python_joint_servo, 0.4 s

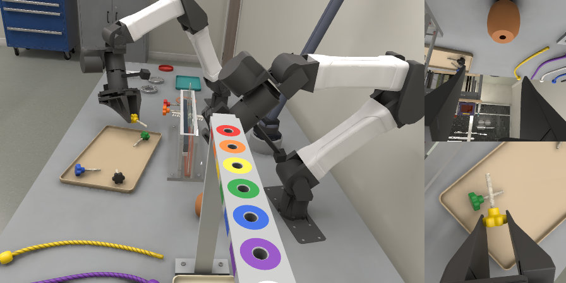R joints 17 30 87 61 62 67, 399 -77 72, -9 46 -88, 77 60 23, 29. L joints 7 -45 138 48 88 -8, 261 275 121, 62 -11 -77, 25 97 6, 75. Camera 471 832 510, -29 -83 -48, -96 28 11
right.servo_j([0.295, 0.518, 1.515, 1.060, 1.089, 1.161])
right.gripper.move(0.029)
left.servo_j([0.130, -0.786, 2.412, 0.830, 1.540, -0.136])
left.gripper.move(0.075)

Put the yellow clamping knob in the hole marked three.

right.servo_j([0.314, 0.548, 1.467, 1.121, 0.993, 0.912])
right.gripper.move(0.019)
